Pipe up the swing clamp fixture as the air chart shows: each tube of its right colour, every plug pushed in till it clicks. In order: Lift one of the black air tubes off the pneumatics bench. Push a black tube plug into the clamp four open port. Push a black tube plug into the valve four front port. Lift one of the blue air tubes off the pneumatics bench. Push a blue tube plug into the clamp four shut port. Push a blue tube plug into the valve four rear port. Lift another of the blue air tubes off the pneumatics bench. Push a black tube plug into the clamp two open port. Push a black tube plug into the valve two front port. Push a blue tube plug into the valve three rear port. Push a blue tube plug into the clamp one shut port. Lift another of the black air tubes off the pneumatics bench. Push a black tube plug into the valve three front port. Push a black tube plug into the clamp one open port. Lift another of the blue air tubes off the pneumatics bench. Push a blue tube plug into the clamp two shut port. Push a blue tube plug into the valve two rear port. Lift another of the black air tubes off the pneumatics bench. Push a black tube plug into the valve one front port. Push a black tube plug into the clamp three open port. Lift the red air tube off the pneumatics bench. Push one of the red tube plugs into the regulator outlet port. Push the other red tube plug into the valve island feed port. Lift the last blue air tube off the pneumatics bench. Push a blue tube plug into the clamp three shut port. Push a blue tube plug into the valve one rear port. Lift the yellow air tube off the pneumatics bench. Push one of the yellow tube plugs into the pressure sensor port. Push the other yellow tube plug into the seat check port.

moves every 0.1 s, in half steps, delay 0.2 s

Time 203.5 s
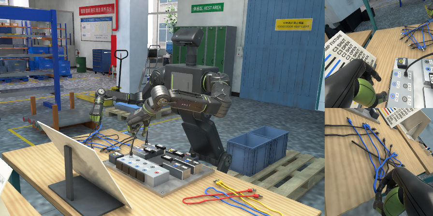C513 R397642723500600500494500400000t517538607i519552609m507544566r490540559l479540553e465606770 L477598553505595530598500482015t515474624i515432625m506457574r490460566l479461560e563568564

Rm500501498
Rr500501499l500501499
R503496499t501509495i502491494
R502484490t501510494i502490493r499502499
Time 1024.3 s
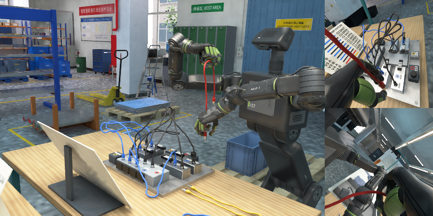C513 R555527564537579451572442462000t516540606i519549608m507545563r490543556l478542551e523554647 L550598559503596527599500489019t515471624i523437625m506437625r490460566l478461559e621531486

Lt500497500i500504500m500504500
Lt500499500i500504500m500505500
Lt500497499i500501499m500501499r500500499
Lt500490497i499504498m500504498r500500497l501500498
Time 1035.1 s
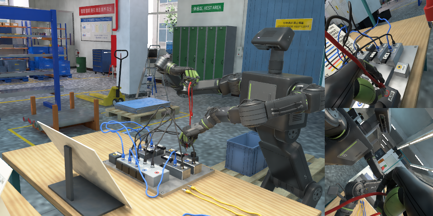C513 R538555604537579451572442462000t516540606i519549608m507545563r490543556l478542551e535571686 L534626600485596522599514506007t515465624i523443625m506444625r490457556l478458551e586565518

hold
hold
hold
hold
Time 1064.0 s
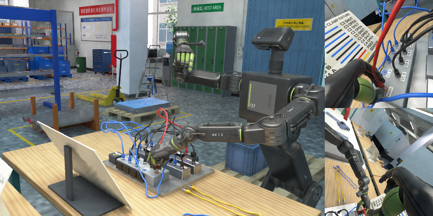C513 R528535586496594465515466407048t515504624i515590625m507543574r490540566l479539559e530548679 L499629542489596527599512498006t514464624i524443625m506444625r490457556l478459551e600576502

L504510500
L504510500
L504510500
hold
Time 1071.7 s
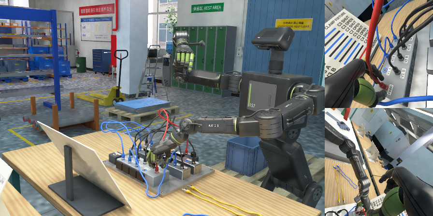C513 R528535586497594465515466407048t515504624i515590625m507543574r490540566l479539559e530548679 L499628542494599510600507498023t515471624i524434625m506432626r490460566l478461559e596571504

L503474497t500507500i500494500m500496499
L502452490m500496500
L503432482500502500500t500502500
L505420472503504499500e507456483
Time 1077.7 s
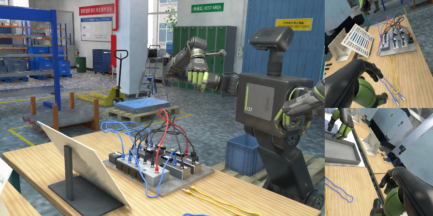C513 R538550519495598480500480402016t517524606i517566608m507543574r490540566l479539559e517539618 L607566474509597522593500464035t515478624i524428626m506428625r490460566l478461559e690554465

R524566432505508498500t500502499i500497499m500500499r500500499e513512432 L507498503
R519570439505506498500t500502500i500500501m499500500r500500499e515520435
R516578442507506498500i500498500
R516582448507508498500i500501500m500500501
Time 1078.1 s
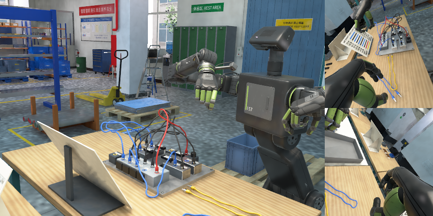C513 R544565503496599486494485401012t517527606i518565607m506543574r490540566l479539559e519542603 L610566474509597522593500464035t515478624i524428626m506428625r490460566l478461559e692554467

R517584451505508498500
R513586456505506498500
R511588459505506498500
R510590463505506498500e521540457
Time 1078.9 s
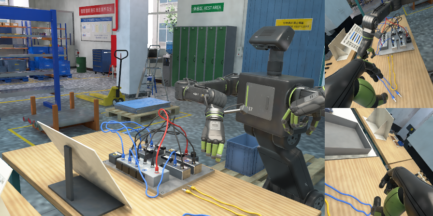C513 R549607483499600497484497401011t517528606i518566608m506543574r490540566l479539559e528559583 L610566474509597523593500464035t515478624i524428626m506428625r490460566l478461559e692554466

R502596490504506500500
R502586494
R501574496
R501560498498500499500e519550496
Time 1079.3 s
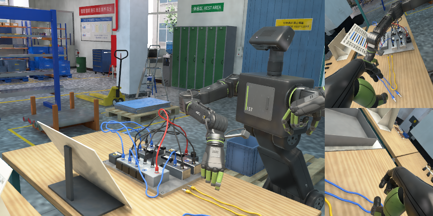C513 R549628480500600501481500402011t517528606i518566608m506543574r490540566l479539559e533571579 L610566474509597523593500464035t515478624i524428626m506428625r490460566l478461559e692554466

R502544501
R501524503
hold
hold
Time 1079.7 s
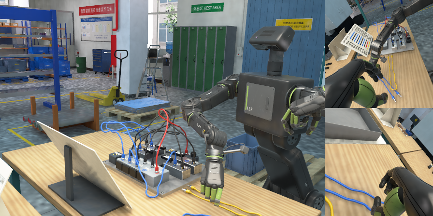C513 R549636480500600500481500402011t517528606i518566608m506543574r490540566l479539559e535578579 L610566474509597523593500464035t515478624i524428626m506428625r490460566l478461559e692554466

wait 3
R499496504 L500496506
R498496506
hold
hold
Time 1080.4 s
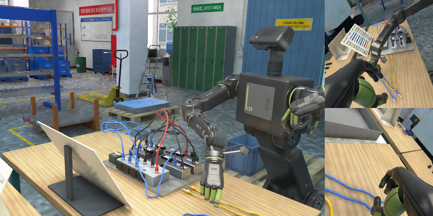C513 R549636480500600500481500402011t517528606i518566608m506543574r490540566l479539559e535578579 L610566475509597523593500464035t515478624i524428626m506428625r490460566l478461559e692554466

hold
R501520496
R500542489
R501556487
R500556489
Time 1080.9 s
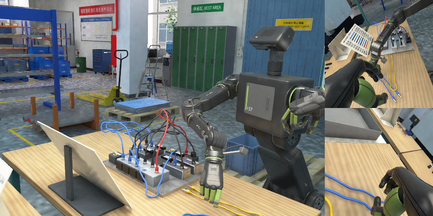C513 R548641479500600500481500402011t517528606i518566608m506543574r490540566l479539559e537581578 L610566475509597522593500464035t515478624i524428626m506428625r490460566l478461559e692554466

R502548494
R500532500e523532496 L500498504
R499514502
R500504504
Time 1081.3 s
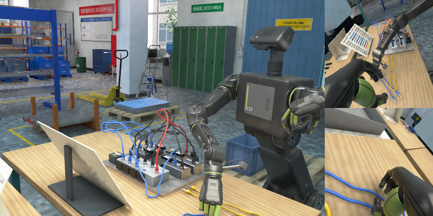C513 R548651477500600500481500402011t517528606i518566608m506543574r490540566l479539559e543587576 L610566475509597523593500464035t515478624i524428626m506428625r490460566l478461559e692554466

R501498503
hold
hold
R501498503
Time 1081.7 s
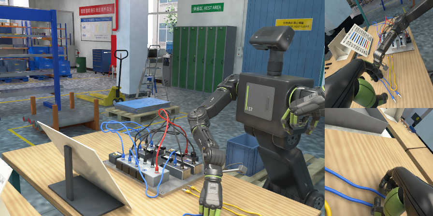C513 R548653477500600500481500402011t517528606i518566608m506543574r490540566l479539559e543588576 L610566475509597523593500464035t515478624i524428626m506428625r490460566l478461559e692554466

hold
R501500503
R501500503
R501500503
R501500503
R501500503
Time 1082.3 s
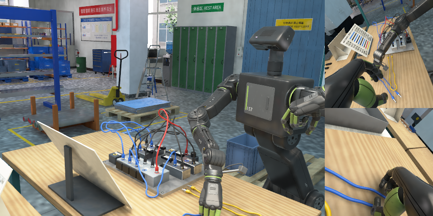C513 R548653477500600500481500402011t517528606i518566608m506543574r490540566l479539559e543589576 L610566475509597523593500464035t515478624i524428626m506428625r490460566l478461559e692554466

R501500503t500505500i500495500
hold
Ri500495500
Ri500495500
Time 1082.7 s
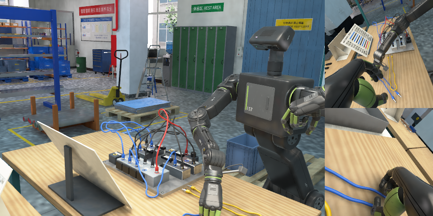C513 R548654477500600500481500402008t517530606i518563608m506543574r490540566l479539559e544589576 L610566475509597523593500464035t515478624i524428626m506428625r490460566l478461559e692554466

Rt500502500i500495500
Rt500502500i500495500
Rt500503500i500495500
Rt500503500i500495500
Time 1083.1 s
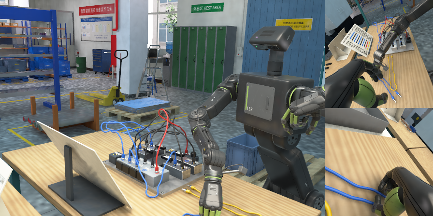C513 R548654477500600500481500402002t517533607i518557608m506543574r490540566l479539559e544589576 L610566475509597523593500464035t515478624i524428626m506428625r490460566l478461559e692554466

R500498504t500503500i501495500
Rt500503500i501495499
R501500503t500503500i501495499
Rt500505499
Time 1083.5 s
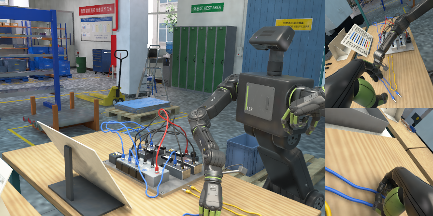C513 R548654477500600500481500402000t517537607i519552608m506543574r490540566l479539559e544589576 L610566475509597523593500464035t515478624i524428626m506428625r490460566l478461559e692554466

Rt500501499i500499499
Rt501505497i501496497m500500499
Rt501507496i501494495m500500497r500500497l500500497
Rt501508496i501492495
Rm500500497r500500497
R501496503m500500497r500500497l501501498
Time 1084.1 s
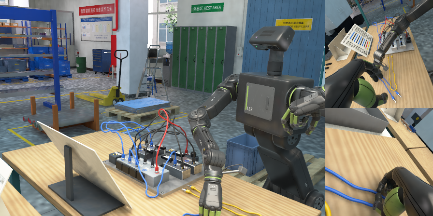C513 R548654477500600500481500402000t518537607i520551608m506543572r490540563l479539557e544589576 L610566475509597523593500464035t515478624i524428626m506428625r490460566l478461559e692554466

R501484503m500500497l501501498
R499472504m500500497r500500497l501501498
R496462505m500500497r500500497l500500498
R495456507497498501500i498493495m500500497l500500498
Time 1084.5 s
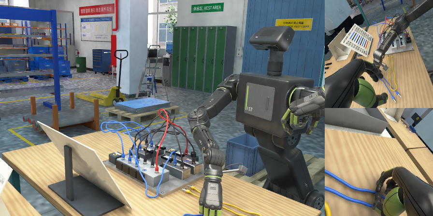C513 R548651477500600500481500402000t519536607i522551609m506543568r490540560l479540555e543588576 L610566475509597523593500464035t515478624i524428626m506428625r490460566l478461559e692554466

R493454508493496502500m500500497r500501498l500500498
R487454510491496501500m500500497l500501498
R485456511491496501500i496494495m500501498r500501499
R484456513493496502500r499501499
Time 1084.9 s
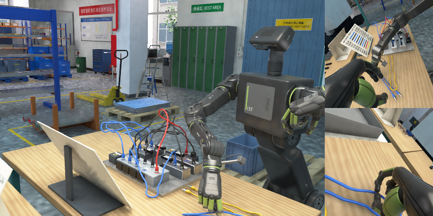C513 R546642478499600496483496402000t520536607i525550609m506544564r490541558l479541552e538585580 L610566475509597523593500464035t515478624i524428626m506428625r490460566l478461559e692554466

R485460511493496502500m500501499l500501499
R487466510493496502500i501493495r500501499e482484514
R493478508496498500500r500501499
R499490504r500502499
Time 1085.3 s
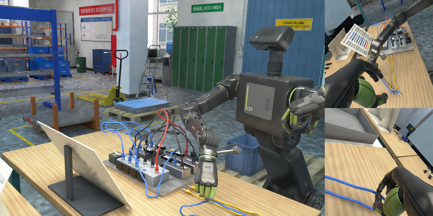C513 R542633480498599490486490402000t517537607i519551608m506545563r490542556l478542551e533582584 L610566475509597523593500464035t515478624i524428626m506428625r490460566l478461559e692554466

hold
hold
hold
hold
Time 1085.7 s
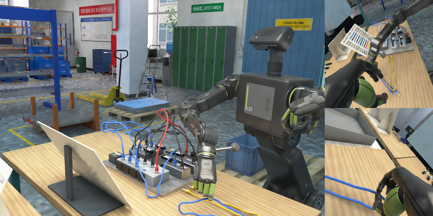C513 R542633480498599490486490402000t517537607i520551608m506545563r490543556l478542551e532581584 L610566475509597523593500464035t515478624i524428626m506428625r490460566l478461559e692554466

hold
R500500504
hold
R501498503
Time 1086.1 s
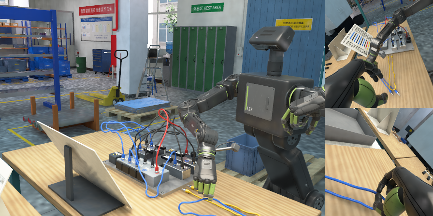C513 R542633480498599490486490402000t517537607i520551608m506545563r490543556l478542551e532582584 L610566475509597523593500464035t515478624i524428626m506428625r490460566l478461559e692554466

hold
hold
hold
hold
hold
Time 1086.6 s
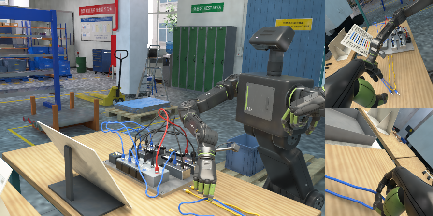C513 R542633480498599490486490402000t517537607i520551608m506545563r490543556l478542551e532582584 L610566475509597523593500464035t515478624i524428626m506428625r490460566l478461559e692554466

hold
hold
hold
hold
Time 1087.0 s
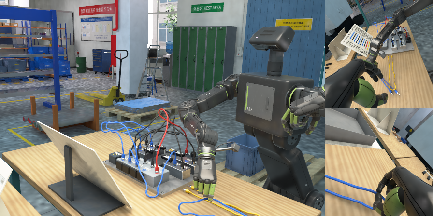C513 R542633480498599490486490402000t517537607i520551608m506545563r490543556l478542551e532582584 L610566475509597523593500464035t515478624i524428626m506428625r490460566l478461559e692554466

R503476503
R506456502
R506442502497498501500
R506438502495496502500
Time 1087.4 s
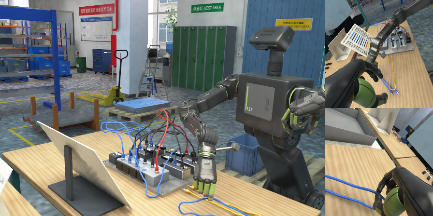C513 R543630480498599490486489402000t517537607i520551608m506545563r490543556l478542551e532580584 L610566475509597523593500464035t515478624i524428626m506428625r490460566l478461559e692554466

R506434502494494504500
R506434502496494505500
R504436501496496505500e493464497
R506436502495496502500e493464497
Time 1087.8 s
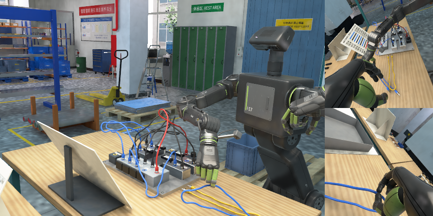C513 R544615480496599486490486402000t517537607i520551608m506545563r490543556l478542551e529574585 L610566475509597523593500464035t515478624i524428626m506428625r490460566l478461559e692554466

R507436503495496502500
R507436503496494505500
R509434504496494505500
R509434505495494502500
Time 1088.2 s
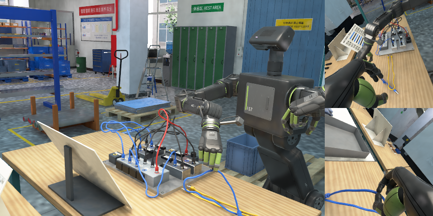C513 R545603479494598483493482402000t517537607i520551608m506545563r490543556l478542551e527567585 L610566475509597523593500464035t515478624i524428626m506428625r490460566l478461559e692554466

R510436508495496502500
R510436508494496504500
R512436507494494504500
R512438509495494502500e498464499
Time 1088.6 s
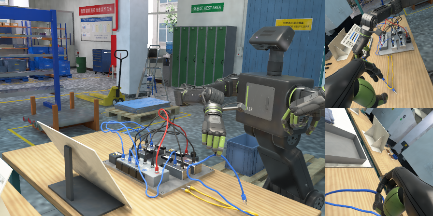C513 R547590480492597479497479402000t517537607i520551608m506545563r490543556l478542551e526561586 L610566475509597523593500464035t515478624i524428626m506428625r490460566l478461559e692554466

R513436510495496502500
R513436511495496502500
R515438512495494502500
R515438512495494502500
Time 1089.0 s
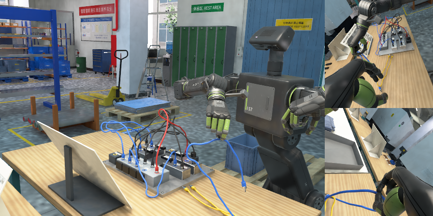C513 R550574481491596474502474403000t517537607i520551608m506545563r490543556l478542551e526554586 L610566475509597523593500464035t515478624i524428626m506428625r490460566l478461559e692554466

R514438514494494504500
R515438517494496504500
R514438520495496502500
R514440525495494502500
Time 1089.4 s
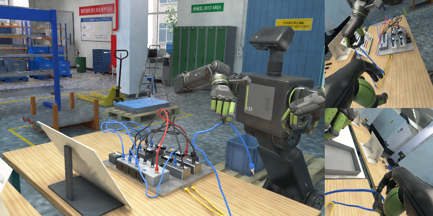C513 R552563483490595470506471405000t517537607i520551608m506545563r490543556l478542551e526548587 L610566475509597523593500464035t515478624i524428626m506428625r490460566l478461559e692554466

R511442528495494502500
R510444534495494502500e495472519
R509446538493494502500e492470525
R509450542493494502500e491482524
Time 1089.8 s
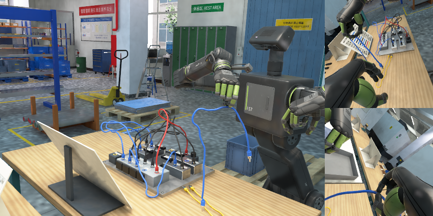C513 R555550488489593466511467406000t517537607i520551608m506545563r490543556l478542551e525542591 L610566475509597523593500464035t515478624i524428626m506428625r490460566l478461559e692554466

R505454547495494502500e490488526
R505458549495496502500e491486529
R504460551495494502500
R502460555495494502500
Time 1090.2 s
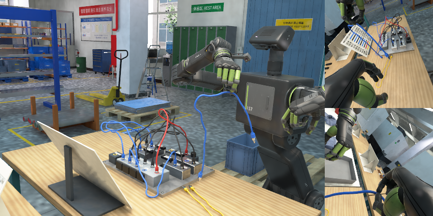C513 R556539498489591461515462409000t517537607i520551608m506545563r490543556l478542551e522539597 L610566475509597523593500464035t515478624i524428626m506428625r490460566l478461559e692554466

R502464556495494502500
R502468555495494502500
R502472546496496500500
R501478535497496501500
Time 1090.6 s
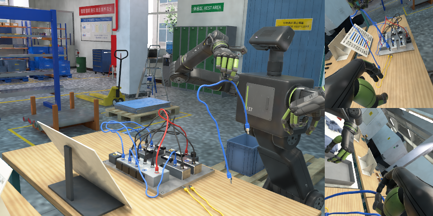C513 R557531509489589456520459411000t517537607i520551608m506545563r490543556l478542551e519537606 L610566475509597523593500464035t515478624i524428626m506428625r490460566l478461559e692554466

R501486520
hold
hold
hold
